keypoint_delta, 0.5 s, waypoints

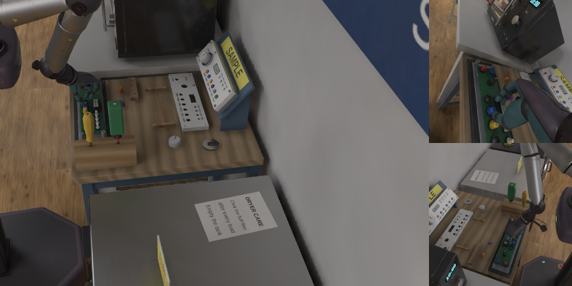R -390 1143 1548, 11 99 2, 46 -7 89, 21, tips 15 29 124, 23 65 125, 7 65 125, -10 41 66, -22 40 59. Base. Camera 1209, 3 65 76, 100 -5 0

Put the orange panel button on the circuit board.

R598501617489499490471503506t500498500i500502500m500502500r500500500l501500500 B500500500
